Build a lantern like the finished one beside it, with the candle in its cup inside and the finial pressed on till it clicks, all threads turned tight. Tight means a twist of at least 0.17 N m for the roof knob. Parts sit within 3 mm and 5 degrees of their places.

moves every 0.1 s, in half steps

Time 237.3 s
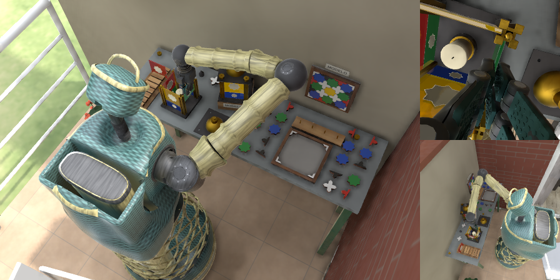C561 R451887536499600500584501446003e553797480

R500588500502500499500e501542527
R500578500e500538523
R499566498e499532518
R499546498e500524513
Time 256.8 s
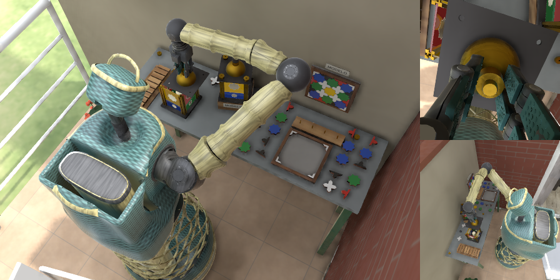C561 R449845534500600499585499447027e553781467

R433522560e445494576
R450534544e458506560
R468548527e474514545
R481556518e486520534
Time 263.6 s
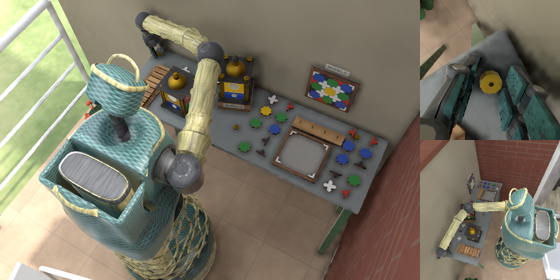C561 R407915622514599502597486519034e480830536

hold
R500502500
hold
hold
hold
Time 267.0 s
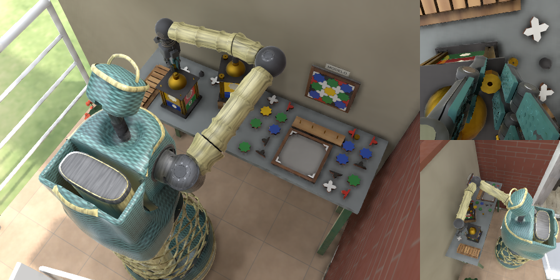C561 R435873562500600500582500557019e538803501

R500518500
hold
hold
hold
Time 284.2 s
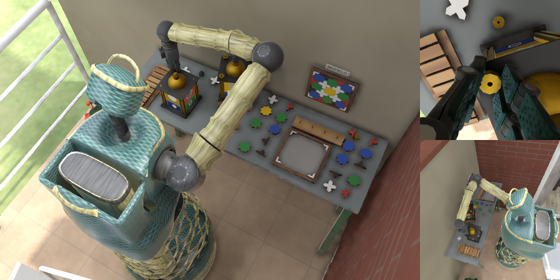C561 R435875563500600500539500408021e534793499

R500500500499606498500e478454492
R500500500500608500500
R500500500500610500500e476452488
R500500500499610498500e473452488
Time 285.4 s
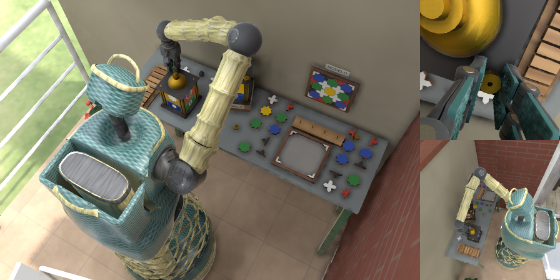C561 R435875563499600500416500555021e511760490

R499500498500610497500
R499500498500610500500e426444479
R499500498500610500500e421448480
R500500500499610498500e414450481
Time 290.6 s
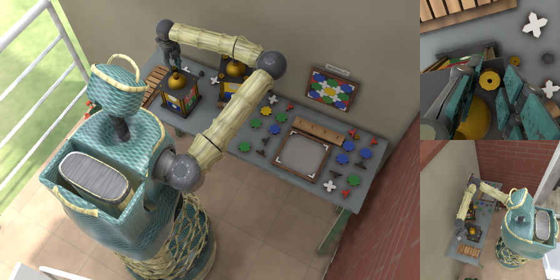C561 R435874563500600500583500556026e539811503

R500510500500464500500e501516504
R500508500500492500500
hold
R500508500500528500500
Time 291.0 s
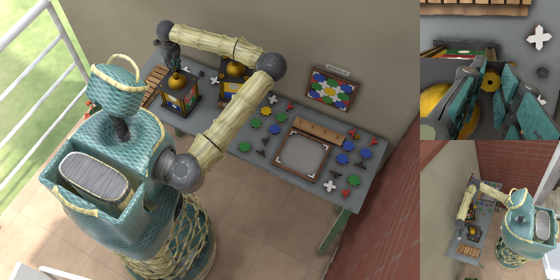C561 R435875563500600500572500569020e539813503

R500508500500570500500e495480497
R500508500500598500500e493474495
R500508500500608500500e493472495
R500508500500610500500e491466495
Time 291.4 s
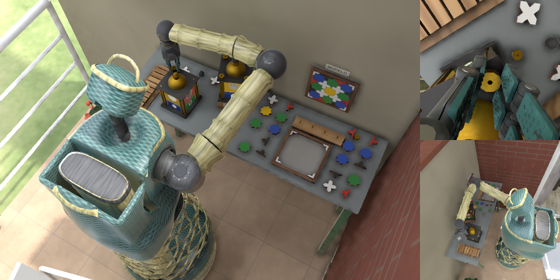C561 R435875563500600501599500513020e539807502

R500508500500608500500e489462493
R500508500500608500500e488464494
R500506500499608498500e488466494
R500506500498608501500
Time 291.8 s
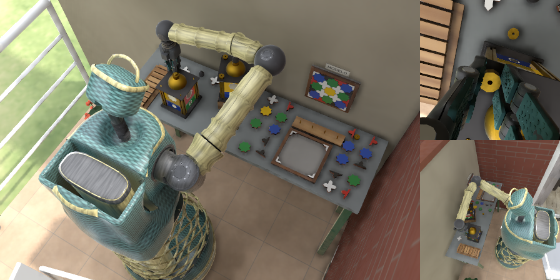C561 R435875563500600500580500439020e536800501

R500506500500608500500e485460491
R500506500499608498500
R500506500499610498500e481456492
R500506500500608500500
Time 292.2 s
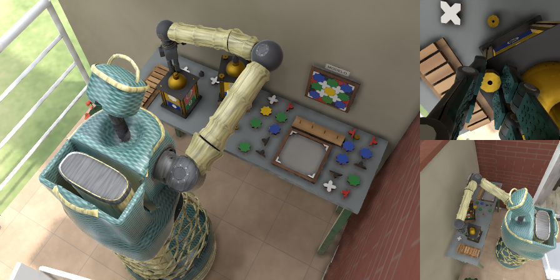C561 R435875563500600500512500401020e533791499

R500506500500608500500e480456490
R500506500500608500500e477456490
R500506500499610498500e471452489
R500506500499612498500e469448489
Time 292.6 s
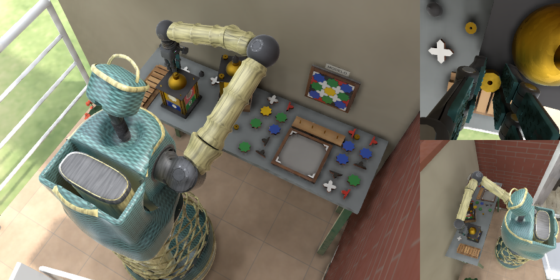C561 R435875563500600500446500416020e528781496

R500506500499614498500e465446487
R500506500500612500500e461444485
R500506500500612500500e455442484
R500506500499612498500e451442485
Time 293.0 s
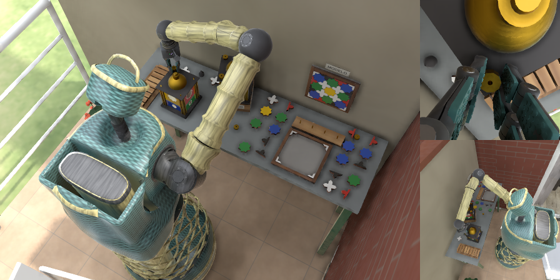C561 R435875563499600500402499482020e521770493

R500506500499614498500e445442485
R499504498500612497500e441440483
R499504498500612497500
R500504500499612498500e428440483
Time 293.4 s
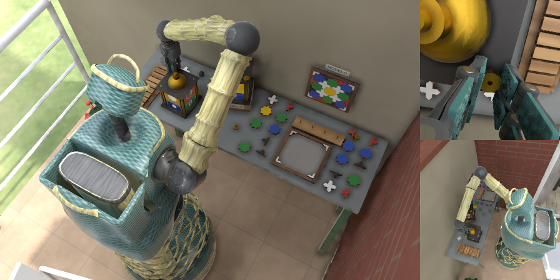C561 R435875563500600500421500561020e509757489

R500504500499612498500e425446482
R500504500499612498500e420446482
R500504500499612498500e414448481
R499504498500612497500e407450481
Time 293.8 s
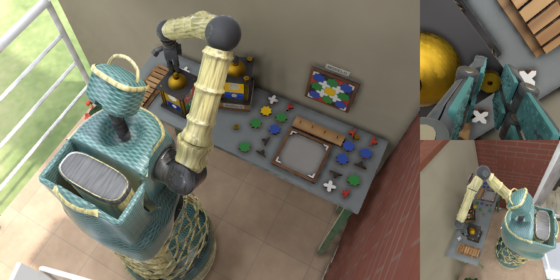C561 R435875563499600500502500600020e493746485

R499504498500610497500
R500504500500608497500e401460481
R500504500500598500500
R502502499500588500505
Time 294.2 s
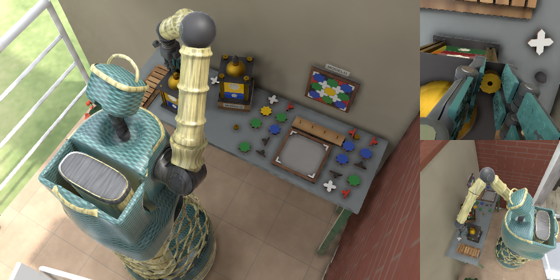C561 R435875563500600500572500569021e474738481

R500502497499574498500e382474478
R500502500500546497500
hold
Re479498496
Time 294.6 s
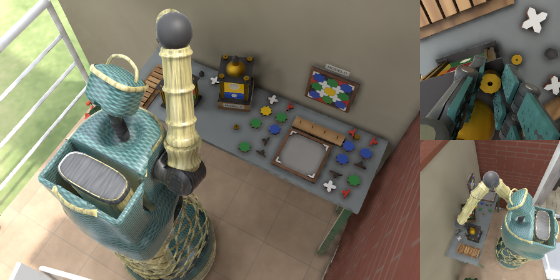C561 R435875563500600500592500540022e458735479

R502502499500500500500
hold
hold
R502502499500500500510
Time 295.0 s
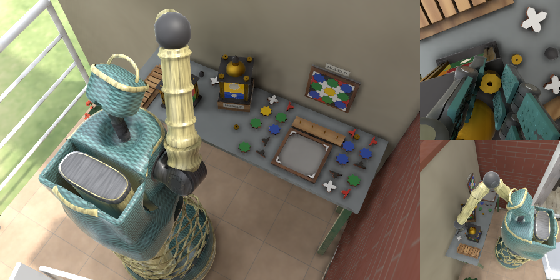C561 R435875563500600500592500539021e457735478

R502502499500500500506
hold
hold
R498496501500474500500
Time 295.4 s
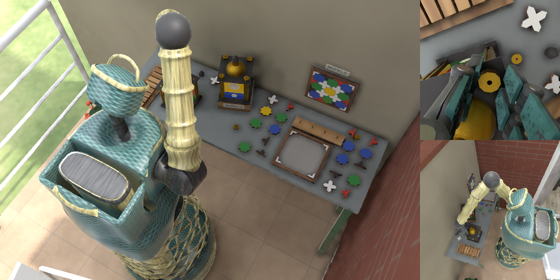C561 R435875563500600500592500539028e457735478

R497486500500432500500e562504502
R500484500500402500500e592510507
R503492500500392500500e599520514
R500500500500392500500e598530518
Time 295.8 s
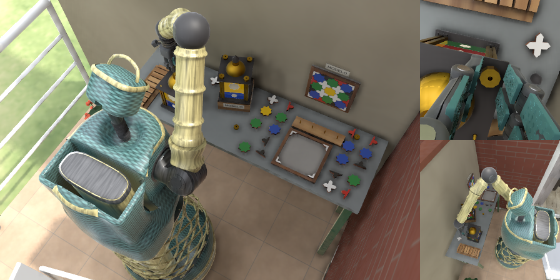C561 R435872562500600500551500586028e473737480

R498502501500392500500
R500502500500392500500e593540521
R500502500500392500500
R500504500498392501500e587550524
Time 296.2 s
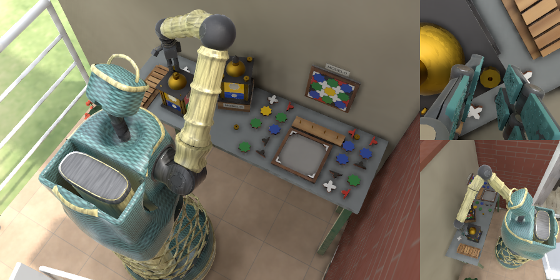C561 R435872563500600500482500598028e493745484

R500502500500392500500e584556523
R500508500500392500500
R500520500500392500500e565564528
R497522500500416500490e550554525
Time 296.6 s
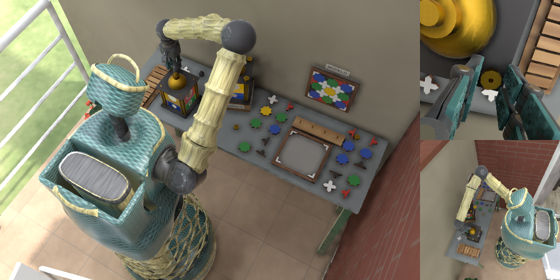C561 R435874563500600500411500546028e509757489

R500514500500460500500
R499506498500490500500
hold
R500504497499522498500
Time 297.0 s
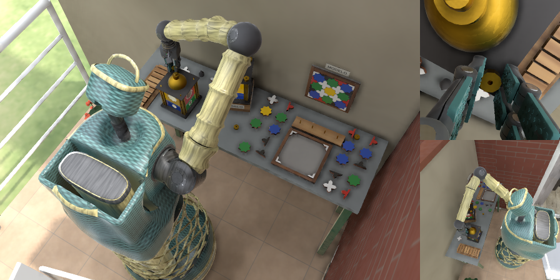C561 R435875563500600501404500529022e512761490

R500504497499562498493e463468491
R499504498500592500504
R500502500500600500505e435450482
R500502500500602500500
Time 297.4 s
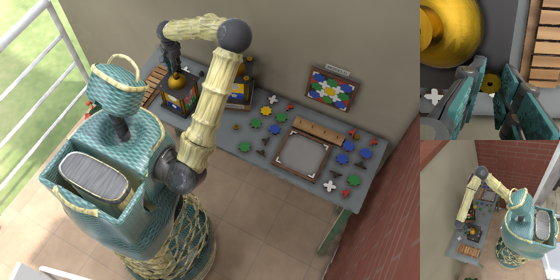C561 R435876563500600500435500576021e502752488

R500502500499602498500e425452482
R500502500499580498500
R500500500500540500500
R502500499
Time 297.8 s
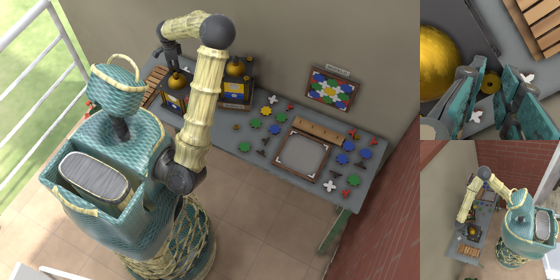C561 R435876563500600500484500599021e491745485

hold
hold
R500500500500538500500e469484493
R500500500500572500500e442472487
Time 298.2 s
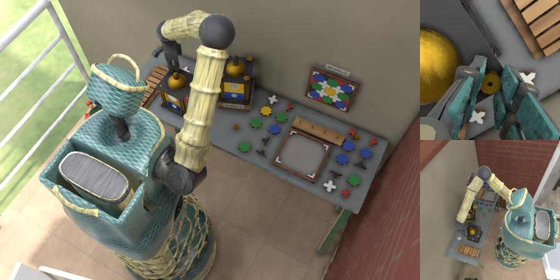C561 R435876563499600500495500600021e489744485

R500500500500554497500
R500500500500520497500
hold
hold
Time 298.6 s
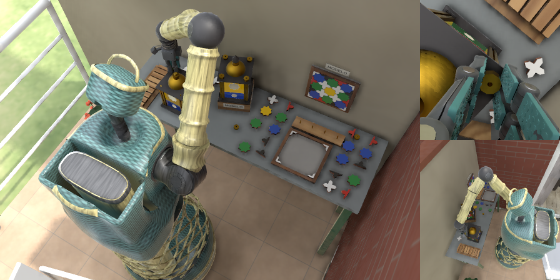C561 R435876563500600500518500598020e482741483

R502500499500502500510
R502500499500502500507
R500502500500500500500
hold
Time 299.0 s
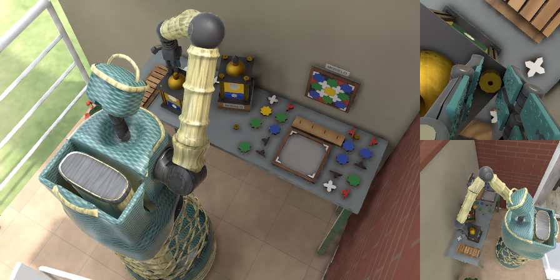C561 R435875563500600500519500598027e482741483

R498492501
R499476498
R503450495e515484470
R513424490e526476452
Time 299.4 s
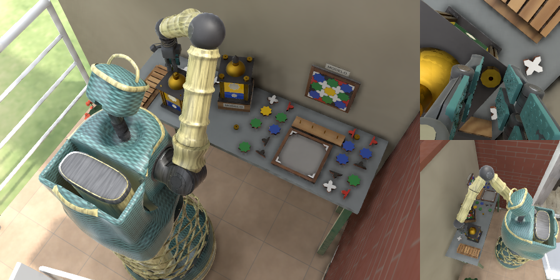C561 R435870562500600500519500598027e483739480

R522420483500494500500e535476444
R529442475500482500500e544484453
R533466471500464500500e560498463
R535482470499446498500e577512472
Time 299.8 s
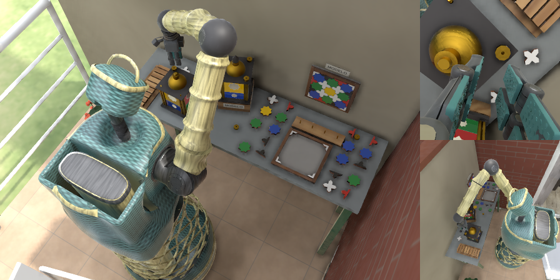C561 R441856557500600501505499600027e493736469

R543490464499432498500
R552496457498428501500
R557500450498428501500e602534461
R562504446499428498500e604538457
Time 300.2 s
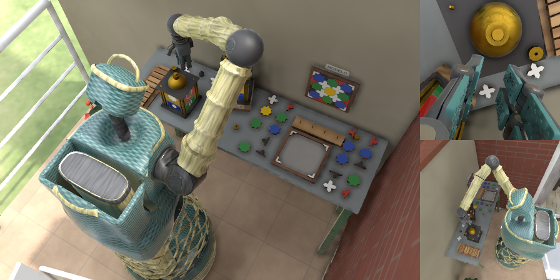C561 R451855548500600500454500589027e514741462

R562504446499426498500e601542451
R562504446500426500500e597546449
R564502445500428500507e594550445
R564502445499428498500e590552443
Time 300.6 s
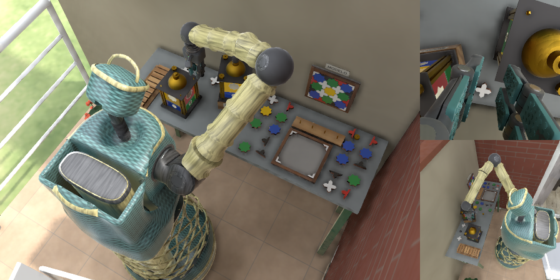C561 R465855536500600501414499551029e536751450

R564504445499426498500e584556442
R562504446499426498500e579558436
R564504445497426500500e572560433
R564502445497426500500e568562431
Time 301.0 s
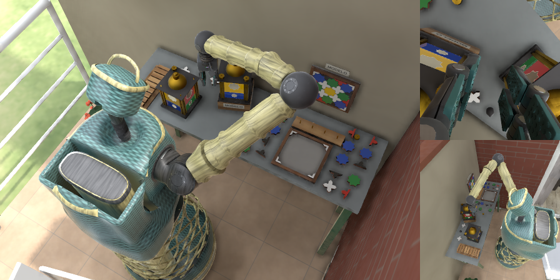C561 R480855525500600500400500499034e554764436

R564502445499426498500e565562427
R562504446499426498500e557564427
R559506449499426498500e552566427
R556512451500428500500e543564431
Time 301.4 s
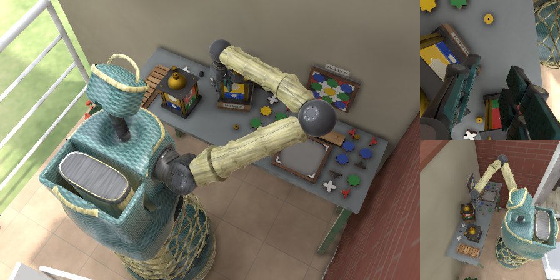C561 R493856513500600501416500446034e567778419

R550522456499432498500e537560443
R543532464499438498500e531558455
R532550473499456498500e525552468
R524570479499478498500e520546480
